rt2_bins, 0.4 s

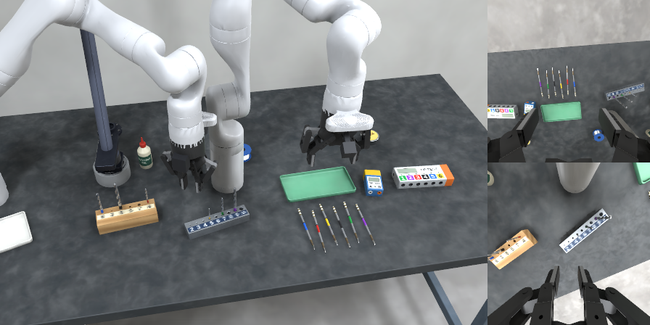R 238 233 191, 0 0 -100, 40 92 0, 29. L 289 548 283, 0 0 -100, 0 -100 0, 85. Camera 1066 265 1025, -72 8 -69, 10 99 1

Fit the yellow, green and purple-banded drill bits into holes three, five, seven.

0 117 145 113 128 127 38 170 128 128 128 128 128 128 0
